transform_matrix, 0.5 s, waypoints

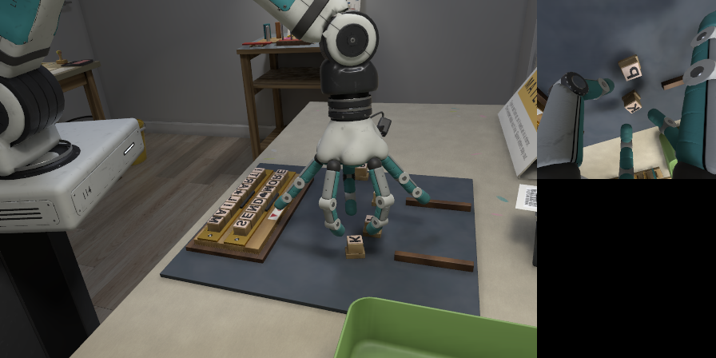R 592 -80 59, 1 -17 -99, 1 -99 17, 63, tips 0 -39 147, 110 -35 132, 23 32 147, -23 32 147, -111 -36 131. Base. Camera 546 -632 408, -12 89 -45, 99 9 -10
matrix: 1.000 0.006 0.005 0.592 0.007 -0.985 -0.172 -0.080 0.004 0.172 -0.985 0.059; gripper: 0.063; thumb: 0.000 -0.039 0.147; index: 0.110 -0.035 0.132; middle: 0.023 0.032 0.147; ring: -0.023 0.032 0.147; little: -0.111 -0.036 0.131
base: 0.000 0.000 0.000

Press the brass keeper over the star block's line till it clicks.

matrix: 1.000 0.006 0.003 0.591 0.007 -0.985 -0.172 -0.081 0.002 0.172 -0.985 0.075; gripper: 0.062; thumb: 0.000 -0.038 0.147; index: 0.114 -0.036 0.128; middle: 0.023 0.031 0.147; little: -0.113 -0.037 0.129
